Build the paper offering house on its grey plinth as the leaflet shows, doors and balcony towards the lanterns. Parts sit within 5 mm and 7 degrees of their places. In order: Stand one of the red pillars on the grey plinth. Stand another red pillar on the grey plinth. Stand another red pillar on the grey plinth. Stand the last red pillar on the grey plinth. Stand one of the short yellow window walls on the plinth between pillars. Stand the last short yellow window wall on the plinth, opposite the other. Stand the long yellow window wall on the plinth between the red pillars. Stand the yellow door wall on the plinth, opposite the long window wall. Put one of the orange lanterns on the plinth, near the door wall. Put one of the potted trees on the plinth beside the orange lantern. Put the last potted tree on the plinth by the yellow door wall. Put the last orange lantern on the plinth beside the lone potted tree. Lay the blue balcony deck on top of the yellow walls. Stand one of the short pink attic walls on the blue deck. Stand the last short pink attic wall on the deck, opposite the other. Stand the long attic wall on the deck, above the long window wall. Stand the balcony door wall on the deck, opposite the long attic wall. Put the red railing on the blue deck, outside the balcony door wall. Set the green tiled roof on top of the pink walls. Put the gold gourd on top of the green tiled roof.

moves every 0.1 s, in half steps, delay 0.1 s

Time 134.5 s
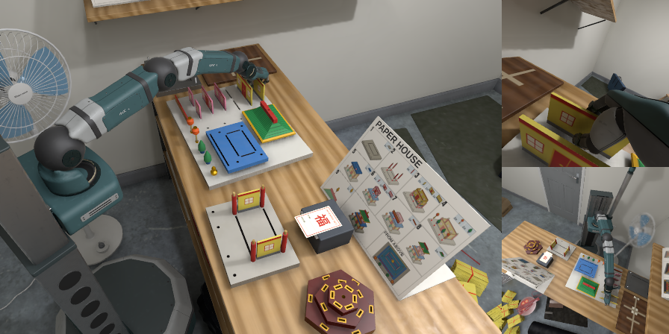C546 R515717578487593534592498540016t515531624i524562625m506562625e441644481

hold
Rt500506500i500495500m500495500
hold
Ri500495500m500495500
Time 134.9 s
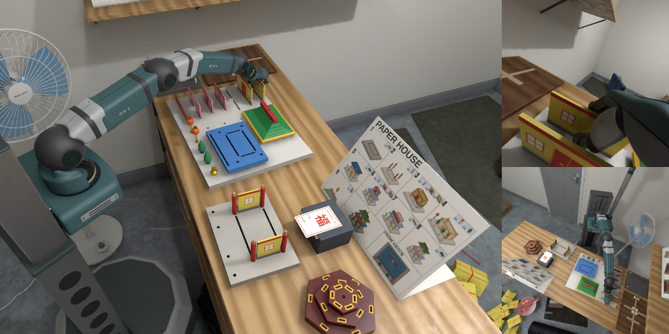C546 R515717578487593534592498540009t515535624i524559626m506559625e441644481

Rt500505500i500494500m500495500
Rt500504500i500495500m500495500
Rt500504500i500494500m500495500
Rt500502499i499499499m500499499
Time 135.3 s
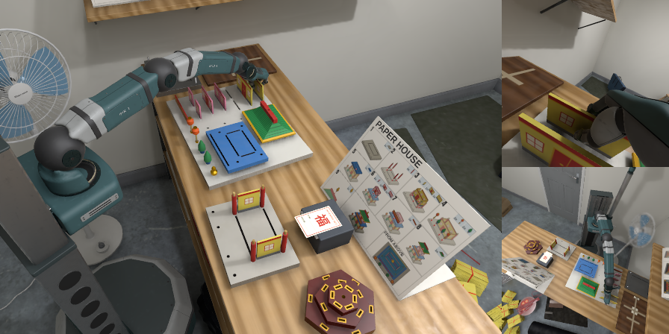C546 R515717578488593535592497540002t515538625i524555626m507555626e441644481

hold
hold
hold
hold
R503496500
